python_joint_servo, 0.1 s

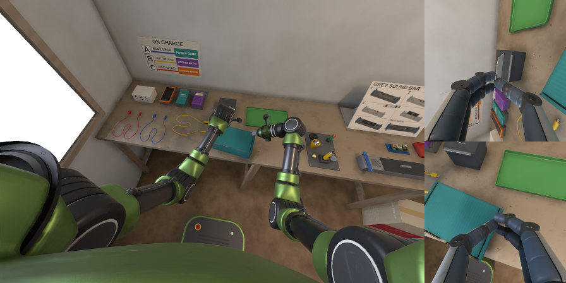R joints 5 13 94 49 -96 64, 630 -154 146, 50 19 -85, 35 -94 0, 0, tips 0 -4 143, 12 6 146, -12 4 146. L joints -21 21 85 -8 -83 17, 728 26 184, 90 -5 -44, -44 3 -90, 0, tips 0 7 144, 12 -6 146, -12 -6 147. Torso joints 683. Base. Camera 102 11 874, 51 9 -86, 17 -99 0
right.servo_j([0.088, 0.235, 1.643, 0.864, -1.678, 1.109])
right.gripper.move(0.000)
right.move_thumb(0.000, -0.004, 0.143)
right.move_index(0.012, 0.006, 0.146)
right.move_middle(-0.012, 0.004, 0.146)
left.servo_j([-0.371, 0.368, 1.480, -0.131, -1.446, 0.302])
left.gripper.move(0.000)
left.move_thumb(0.000, 0.007, 0.144)
left.move_index(0.012, -0.006, 0.146)
left.move_middle(-0.012, -0.006, 0.147)
torso.move(0.683)
base.move(0.000, 0.000, 0.000)

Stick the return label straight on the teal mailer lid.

right.servo_j([0.088, 0.236, 1.641, 0.863, -1.677, 1.109])
right.move_thumb(0.000, -0.005, 0.143)
right.move_middle(-0.012, 0.005, 0.146)
left.servo_j([-0.454, 0.228, 1.693, -0.160, -1.491, 0.338])
left.move_thumb(0.000, 0.000, 0.141)
left.move_index(0.012, 0.000, 0.144)
left.move_middle(-0.012, 0.000, 0.144)
